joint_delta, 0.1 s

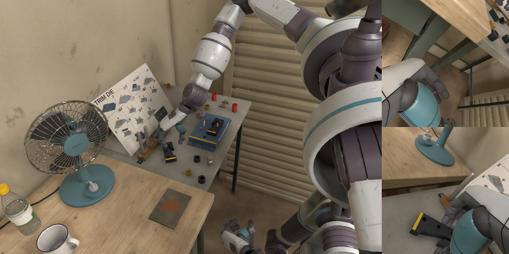R joints -59 136 29 118 20 -27 93, 587 -199 922, 0 -1 -100, 88 47 0, 50, tips 21 22 153, 30 93 154, 6 94 154. L joints -16 49 -38 125 36 -23 77, 221 25 777, -20 -90 -39, -87 -2 49, 40, tips 21 -27 153, 30 -88 155, 6 -88 154. Torso joints 559. Base. Camera 211 596 1695, 26 -74 -62, -95 -31 -4

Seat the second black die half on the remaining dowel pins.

R484516512471496537493500t500500500i500500500m500501499 L500500500500499500500500t499500500 B500500500
